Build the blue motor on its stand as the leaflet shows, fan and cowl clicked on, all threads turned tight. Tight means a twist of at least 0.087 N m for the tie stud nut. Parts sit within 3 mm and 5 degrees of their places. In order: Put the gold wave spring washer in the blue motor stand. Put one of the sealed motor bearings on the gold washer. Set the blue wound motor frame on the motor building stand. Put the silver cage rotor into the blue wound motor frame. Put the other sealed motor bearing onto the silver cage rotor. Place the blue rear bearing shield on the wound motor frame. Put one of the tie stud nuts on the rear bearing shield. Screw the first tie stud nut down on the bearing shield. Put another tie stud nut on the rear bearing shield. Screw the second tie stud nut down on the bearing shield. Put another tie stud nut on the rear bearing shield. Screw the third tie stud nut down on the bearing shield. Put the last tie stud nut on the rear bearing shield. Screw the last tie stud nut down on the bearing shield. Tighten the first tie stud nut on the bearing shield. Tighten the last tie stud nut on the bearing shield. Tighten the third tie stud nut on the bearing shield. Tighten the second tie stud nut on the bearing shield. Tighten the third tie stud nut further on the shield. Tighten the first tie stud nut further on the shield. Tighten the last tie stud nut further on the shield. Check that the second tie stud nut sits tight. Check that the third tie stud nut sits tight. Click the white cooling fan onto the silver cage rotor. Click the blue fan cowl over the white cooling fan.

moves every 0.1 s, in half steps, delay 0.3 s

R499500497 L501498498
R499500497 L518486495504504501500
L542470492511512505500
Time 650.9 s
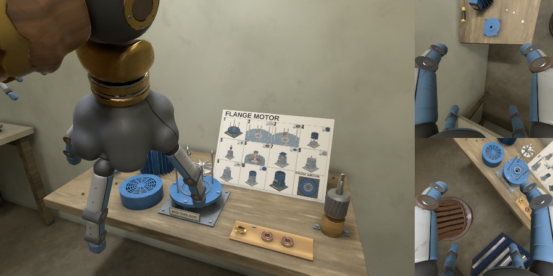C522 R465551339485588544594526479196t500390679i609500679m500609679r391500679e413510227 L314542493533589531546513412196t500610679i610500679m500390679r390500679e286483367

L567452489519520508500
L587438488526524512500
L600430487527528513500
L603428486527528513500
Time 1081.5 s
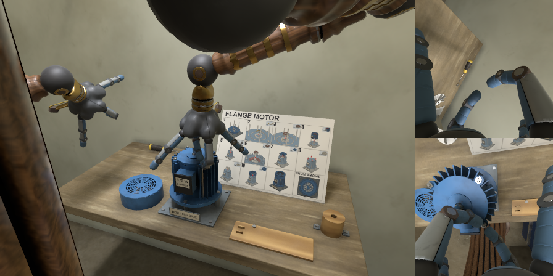C522 R490591422498600507540508409014t500483663i646500658m500517663r354500658e582480382 L396567486506557582411465530024t500522663i644500660m500478663r354500657e298545388

hold
hold
Rt500505500m500495500
R499498497
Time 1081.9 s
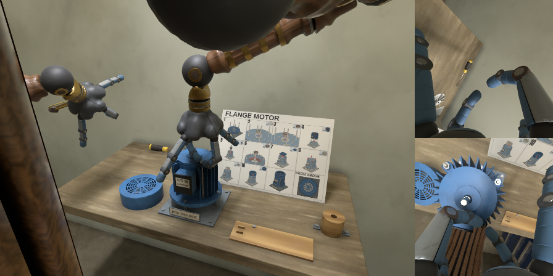C522 R490591422501600509564506423014t500483663i646500658m500517663r354500658e578474386 L396567486506557582411466530024t500522663i644500660m500478663r354500657e298545388

Rt500505500m500495500
Rt500499500m500495500
Rt500501499m500499499
Rt500503498i499500501m500496497r502500502
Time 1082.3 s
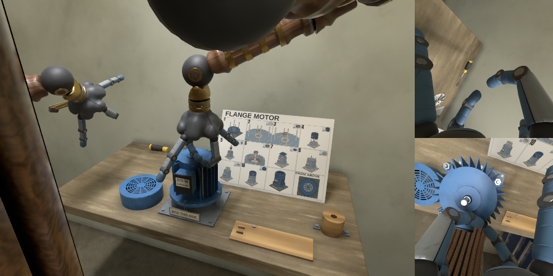C522 R490591422501600509563507423006t500487663i646500658m500513663r354500658e578474386 L396567486506557582411466530024t500522663i644500660m500478663r354500657e298545388

R501500498498530506500t500505497i496500503m500496496r506500505
R501500498495578516500i495500505r507500506
R504500498493602522500t500503498i495500504r508500506e536550464
R504500498496604521500t500503498i492500506m500495496r508500506
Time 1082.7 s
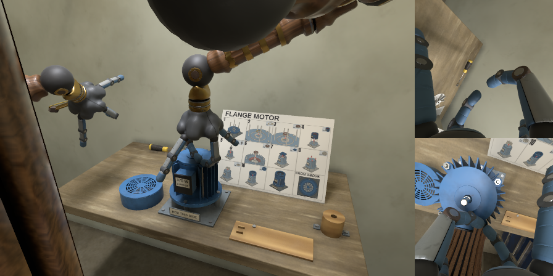C522 R490591422500600509561507421004t500488663i645500658m500511662r355500658e578474385 L396567486506557582411466530024t500522663i644500660m500478663r354500657e298545388

R502500497497600519500t500504498i492500506m500494496r508500506
R502500497499594516500t500504497i492500506m500493495r508500505
R502502497502592516500t500505497i492500505m500492495r508500505
R501502496501590513500t500505496i492500505m500491493r508500505e516552472
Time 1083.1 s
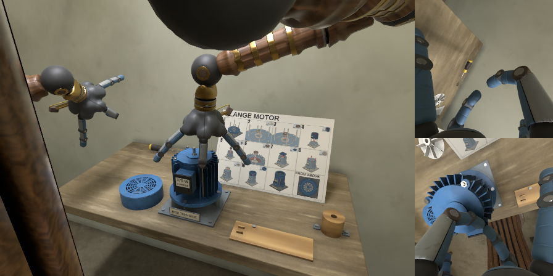C522 R490591422491599508491507401004t500488662i637500665m500512662r365500666e585483379 L396567486506557582411466530024t500522663i644500660m500478663r354500657e298545388

R501502496501588510500i493500504r508500505
R501502496500586507500i492500504r509500505
R499500497498588506500
R499500497498590506500i493500503
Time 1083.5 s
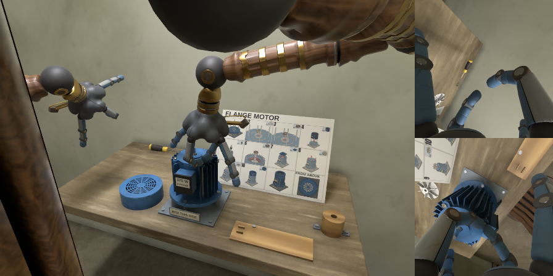C522 R490591422489598515429503430004t500489662i627500671m500512663r374500672e590495371 L396567486506557582411466530024t500522663i644500660m500478663r354500657e298545388

R499502497497594505500t500505497i494500503r503500501
R498502499491596506500e475558512
R500500500489600509500
R500502500488604511500
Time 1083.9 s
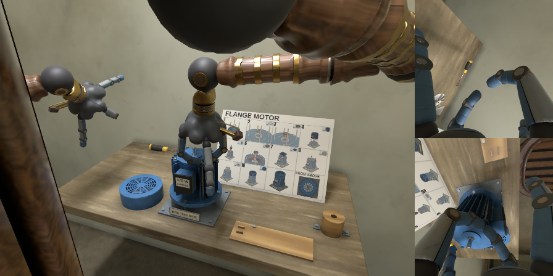C522 R490591422496598520401498490004t500489662i619500675m500512663r382500676e589508369 L396567486506557582411466530024t500522663i644500660m500478663r354500657e298545388

R500502500488608514500e478570490
R503502499488612518500
R503502499488612521500
R504502498493612522500e484580451
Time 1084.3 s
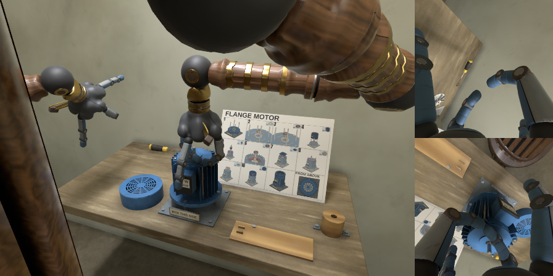C522 R490591422501599512423493563004t500489662i616500677m500512663r384500677e584522370 L396567486506557582411466530024t500522663i644500660m500478663r354500657e298545388

R502502497496614521500
R502502497498612521500e478582440
R502502497502608518500
R502502497503608514500e464578450
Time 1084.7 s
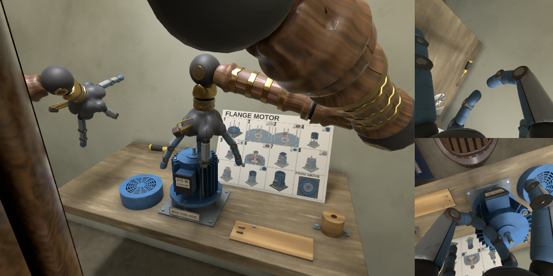C522 R490591422493600507498493600004t500489662i616500677m500512663r384500677e580539362 L396567486506557582411466530024t500522663i644500660m500478663r354500657e298545388

R499502497502608511500
R499502497501608510500e440572475
R499502497500602507500
R499502497499564504500
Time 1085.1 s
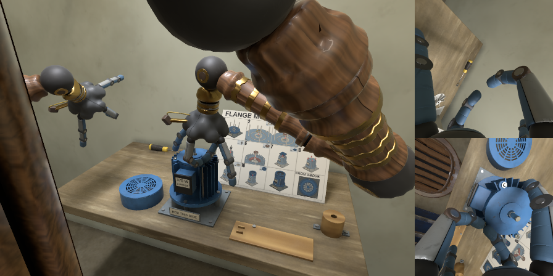C522 R490591422489598516573497568004t500489663i616500677m500512662r384500677e574556350 L396567486506557582411466530024t500522663i644500660m500478663r354500657e298545388

R501502498
hold
R501502498501498498500
hold
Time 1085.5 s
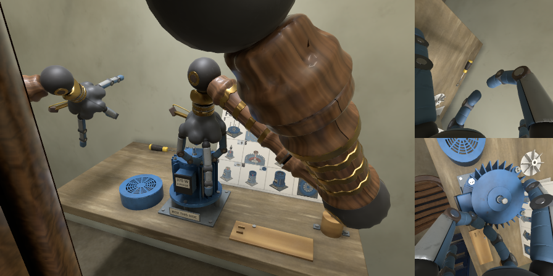C522 R490591422495598520599502515004t500489663i616500677m500512662r384500677e562570345 L396567486506557582411466530024t500522663i644500660m500478663r354500657e298545388

R501498498500500500500
hold
hold
hold
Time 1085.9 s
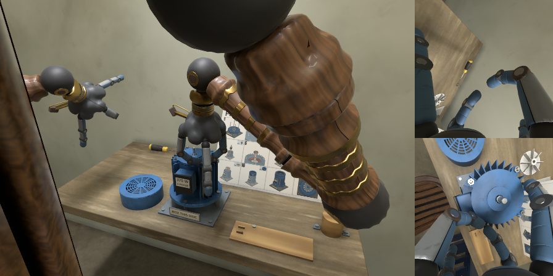C522 R490591422495598520599502515004t500489663i616500677m500511662r384500677e561570346 L396567486506557582411466530024t500522663i644500660m500478663r354500657e298545388

R501500498m500492495r501500500e509490504
R501502498501498498500t500502499m500497498e519482508
Rt500499500m500501500r499500500e521480509
R501502498500492500500r499500500e523478508
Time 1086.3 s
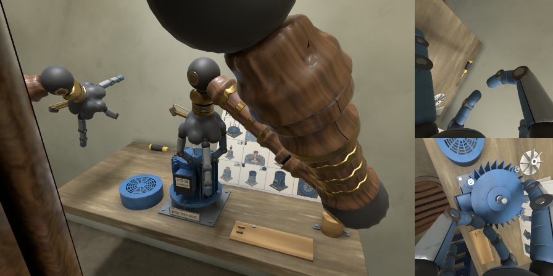C522 R490591422495598520599502515004t500489663i616500677m500512662r384500677e561570346 L396567486506557582411466530024t500522663i644500660m500478663r354500657e298545388

R503502499501456498500t500498500m500502500e541460508
R504500498502416494500t500497500m500503500
R504500498500398493500t500496500m500504500e558430517
R502500497498396492500t500496500m500503500
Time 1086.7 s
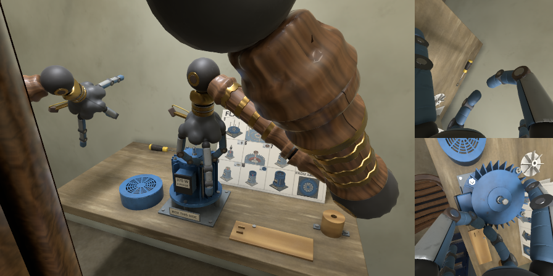C522 R490591422495598520598501522005t500488663i616500677m500512662r383500677e566566347 L396567486506557582411466530024t500522663i644500660m500478663r354500657e298545388

R501498498498394489500i505500497r495500497e542422542
R498498499498392484500t500499500i515500492r486500492
R498498499499390483500i520500489r481500489
R498496499502388479500i520500488r480500488e514416559
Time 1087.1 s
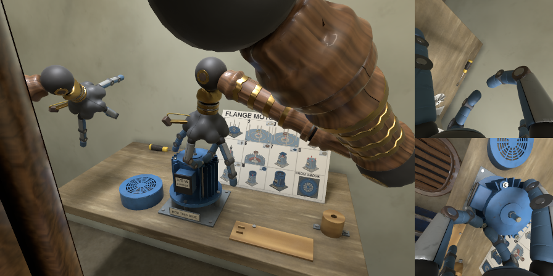C522 R490591422489599513556495583013t500483663i616500677m500516662r383500677e577552351 L396567486506557582411465530024t500522663i644500660m500478663r354500657e298545388

R499498497505388477500i514500489r485500489
R499498497509388479500i508500493m500501501r491500492e510418547
R501498496509394482500i505500496r495500495
R502498497510404485500i508500493e509454516
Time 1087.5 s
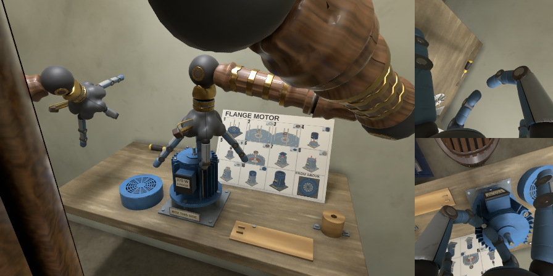C522 R490591422496600507475492596014t500483663i639500664m500516662r362500664e582534364 L396567486506557582411466530024t500522663i644500660m500478663r354500657e298545388

R501498496510412488500i505500496r498500499
R501498496511412491500i504500496
R502498494510406492500r499500500
R502500497509404494500
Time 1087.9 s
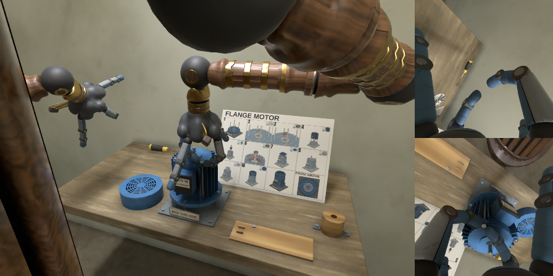C522 R490591422502599514414495550015t500483663i644500660m500517663r355500658e584519371 L396567486506557582411466530024t500522663i644500660m500478663r354500657e298545388

R504498498506406494500
R504498498503410495500e515440496
R501498498501412496500
R501500498500412493500
